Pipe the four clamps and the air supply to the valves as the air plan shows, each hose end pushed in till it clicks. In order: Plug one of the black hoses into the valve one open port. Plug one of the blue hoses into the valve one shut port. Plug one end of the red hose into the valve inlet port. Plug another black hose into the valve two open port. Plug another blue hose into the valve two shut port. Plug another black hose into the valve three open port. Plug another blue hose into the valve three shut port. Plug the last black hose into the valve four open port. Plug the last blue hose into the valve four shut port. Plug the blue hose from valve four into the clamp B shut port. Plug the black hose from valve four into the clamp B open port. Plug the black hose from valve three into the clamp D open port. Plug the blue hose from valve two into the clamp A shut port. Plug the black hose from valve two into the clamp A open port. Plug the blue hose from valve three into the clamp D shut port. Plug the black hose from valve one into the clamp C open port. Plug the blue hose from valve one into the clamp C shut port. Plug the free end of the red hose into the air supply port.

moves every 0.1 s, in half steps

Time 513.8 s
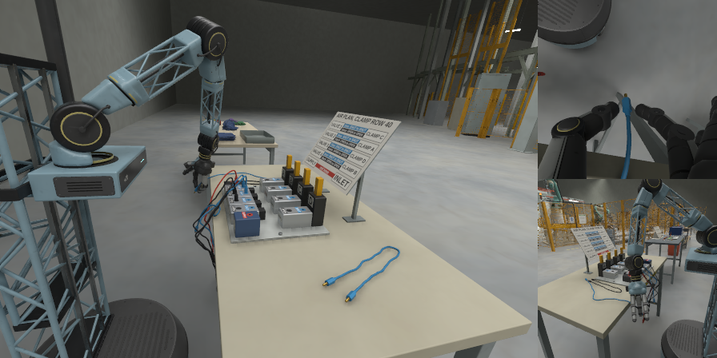C519 R409623561474596514441473576023t500476676i530625656m500522678r470623658e441456497

Rm500495500
Rt500506500m500495500
Rt500506500m500495500
Rt500506500m500495500
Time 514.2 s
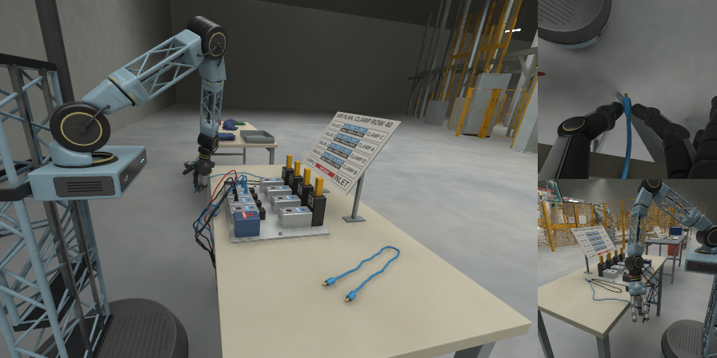C519 R409623561474596514441473576011t500482676i530625656m500516678r470623659e441456497

Rt500506500m500498500
Rt500511495i500496503m500482492r500500499
Rt500522488i500493506m500464480r500497503
Rt500531482i500493506m500452468r500494505
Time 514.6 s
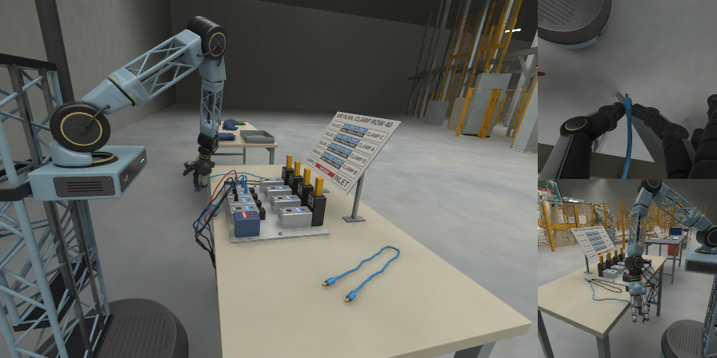C519 R409623561474596514441473576006t500485675i530620660m500515678r470619662e441456497

Rt500530483i500492506r500493505
Ri500492506r500492506
Ri500492506m500453469r500492506
Ri500492505r500492505
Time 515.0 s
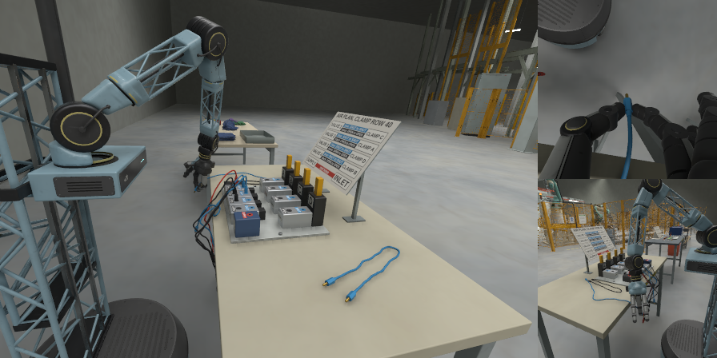C519 R409623561474596514441473576006t500486675i530611668m500515678r470610669e441456497

Ri500492505r500496503
Ri500492505r500498501
Ri500492505r500498501
Ri500492504r500499500
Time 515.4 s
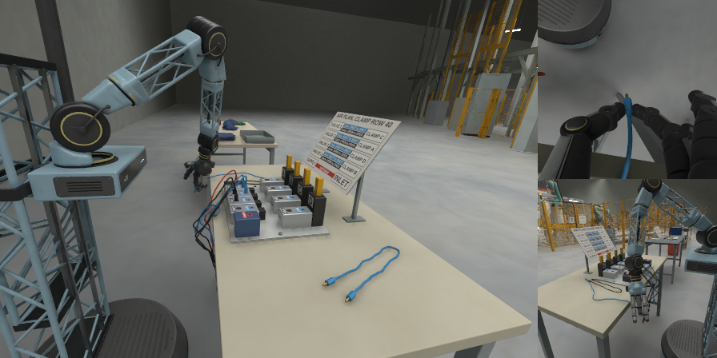C519 R409623561474596514441473576006t500486675i530601674m500515678r470602674e441456497

hold
hold
R498492500i500497501r500507496
R496484498
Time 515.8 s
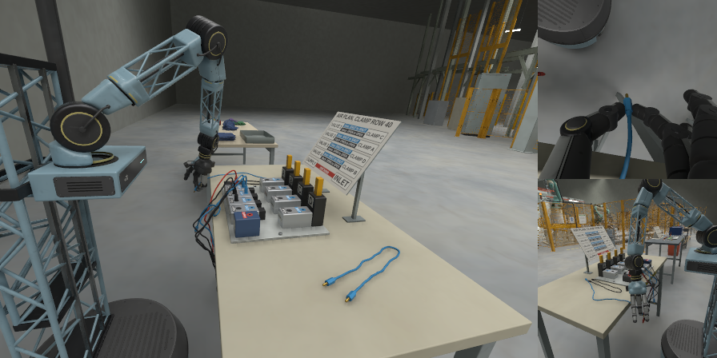C519 R409622561474596514441473576006t500486675i530595676m500515678r470603673e440455496

R494468498
R496452498500500498500
R496428498497500492500
R498408498493500486500
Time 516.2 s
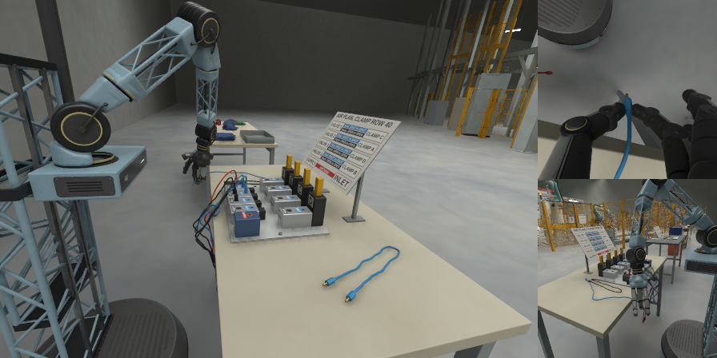C519 R408609561478597513440476576006t500486675i530595676m500515678r470607671e435447492

R506390504493500482500
R516382505493500480500
R526376506491500483500
R537374510491500485500
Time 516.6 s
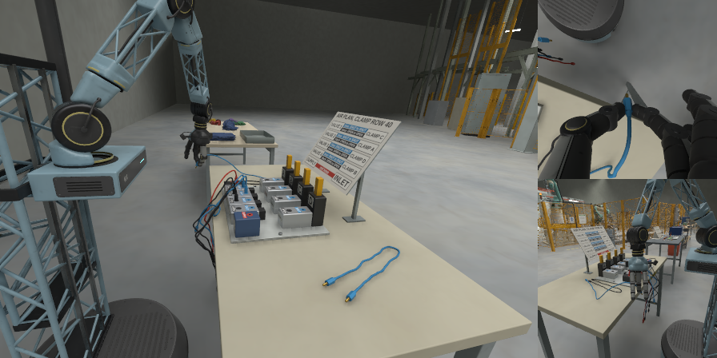C519 R412584562491599508438488577006t500486675i530595676m500515678r470607671e416428484

R547374513491500485500
R551374515491500487500
R553374515491500489500
R557376514491500491500
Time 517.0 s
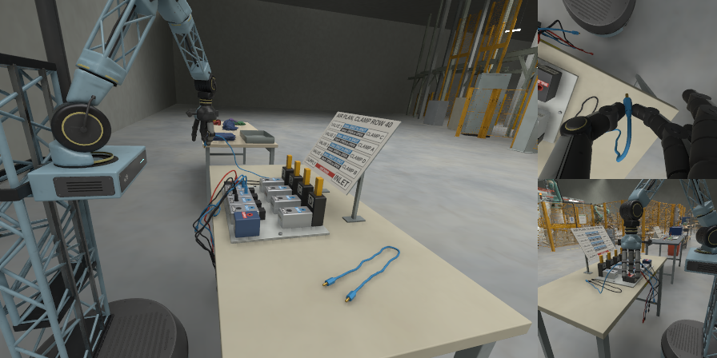C519 R423557565500600503437498578006t500486675i530595676m500515678r470607671e405419473

R557376514492500493500
R555376514494502494500
R549382509494510494500
R542388503494520494500
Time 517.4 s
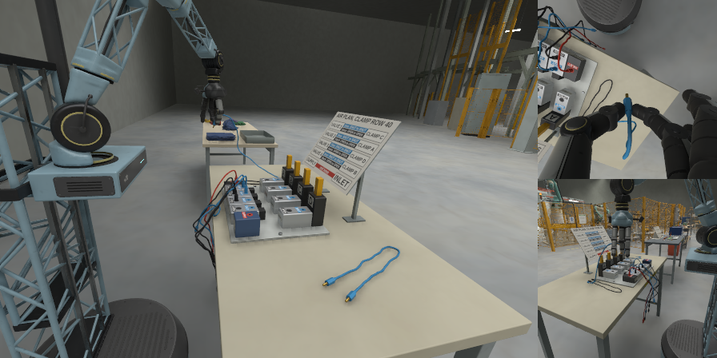C519 R434531567504600498441504581006t500486675i530595676m500515678r470607671e400415467

R526398496492534497500
R511408489492550497500
R495418480490568497500
R484428473488580495500
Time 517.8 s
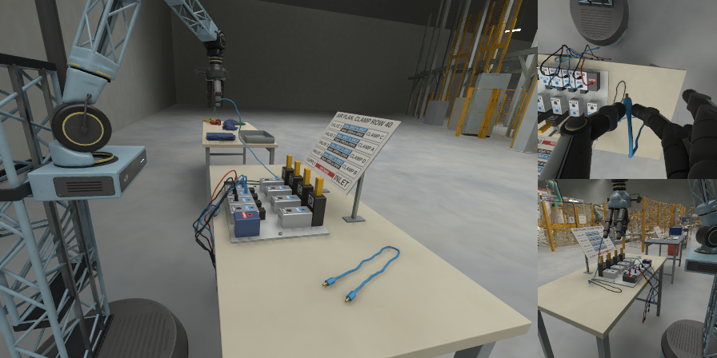C519 R435511563504599491479510597006t500486675i530595676m500515678r470607671e395413465

R478436469488586493500
R474444468487586491500
R475452461487584489500
R479462457487584489500
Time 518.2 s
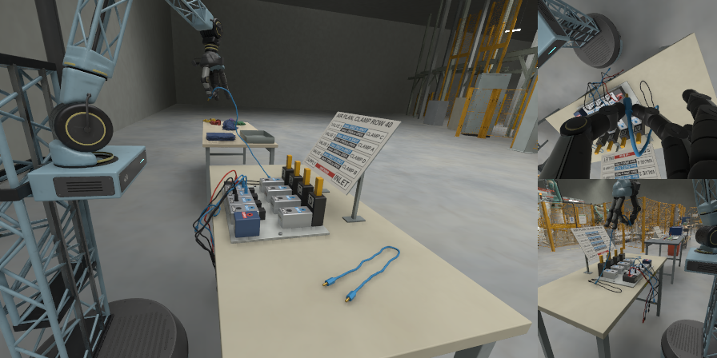C519 R430501557503598481534517592006t500486675i530595676m500515678r470607671e388411463

R485470451487586487500
R486478443485586485500
R490490435485586483500
R493498428483588481500
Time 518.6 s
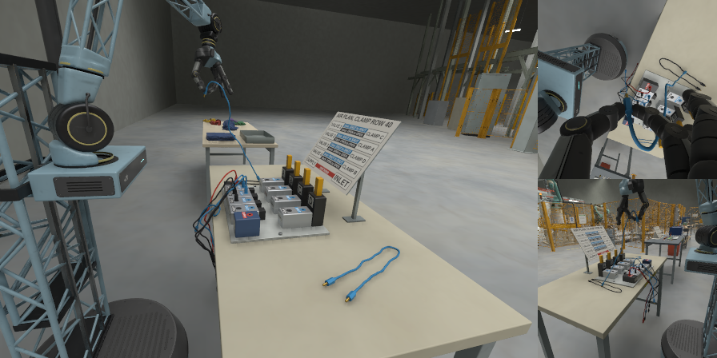C519 R427496543498596471589515543006t500486675i530595676m500515678r470607671e383409459

R495504422483590481500
R497506422481588479500
R497506420478588477500
R497506422479586477500
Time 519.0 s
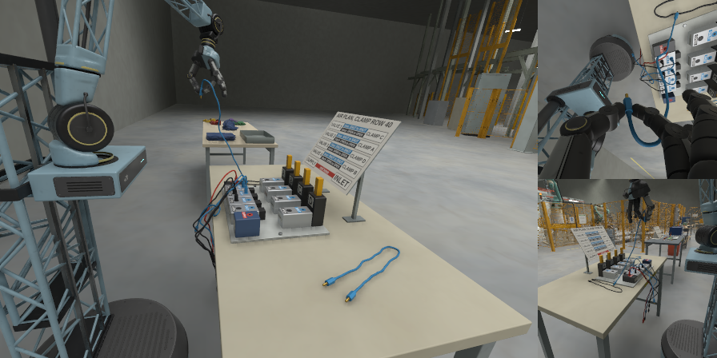C519 R426497525490592462597501477006t500486675i530595676m500515678r470607671e379407454

R499508418478580477500
R504510412481572481500
R510516405483560487500
R519524397488546495500
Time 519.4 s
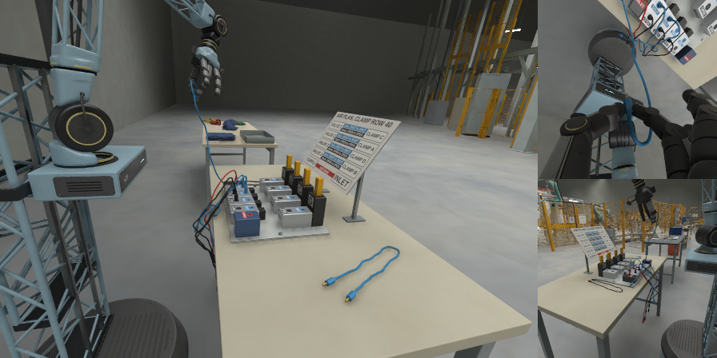C519 R427500506480589458573485434006t500486675i530595676m500515678r470607671e375405447

R527530388496532502500
R532534380505520508500
R534538376507512510500
R536540375
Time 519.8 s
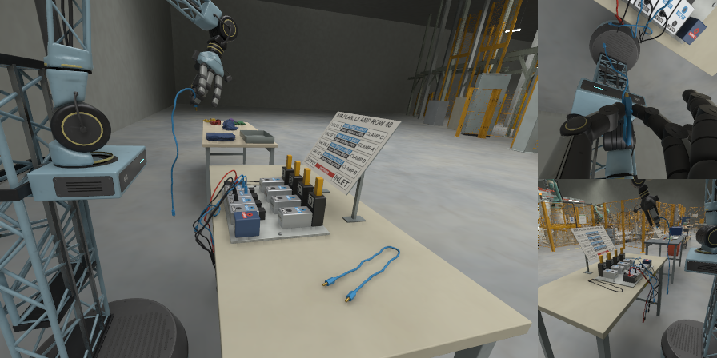C519 R433508480469588464563491423006t500486675i530595676m500515678r470607671e371404439

R537546383
R535556396
R535570416
R534586438
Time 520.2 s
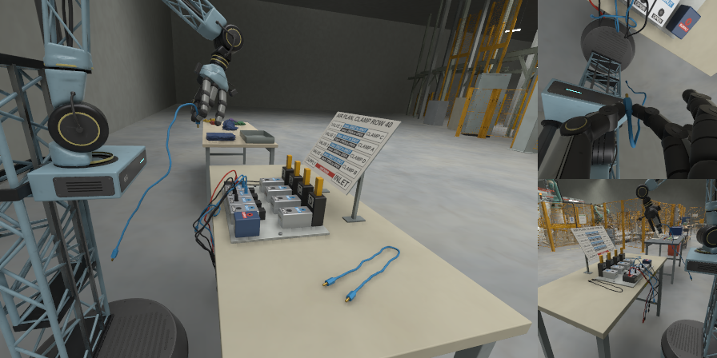C519 R441522459469588464563491423006t500486675i530595676m500515678r470607671e372404436

R535600460
R541608479
R554608499
R569600510
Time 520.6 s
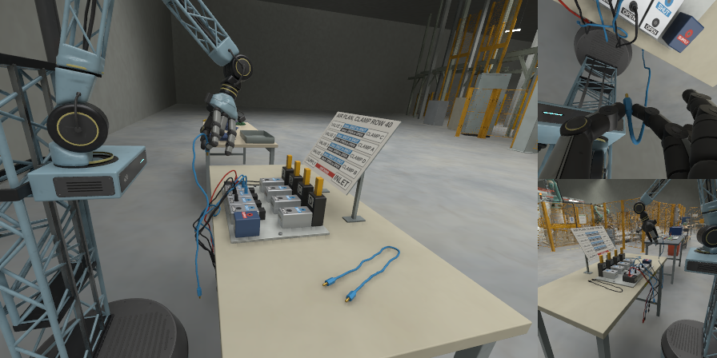C519 R451544455469588463563491423006t500486675i530595676m500515678r470607671e389407445

R585586517m500452468
R598570522
R604560523
R602558526
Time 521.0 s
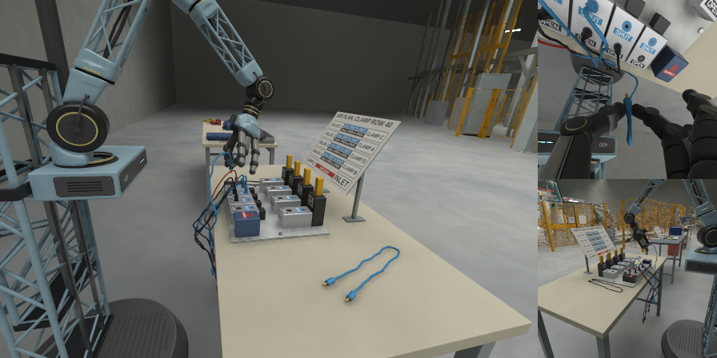C519 R471559459469588463563490423006t500486675i530595676m500515678r470607671e412417456

R592558524
R572558521
R549558519
R527558516
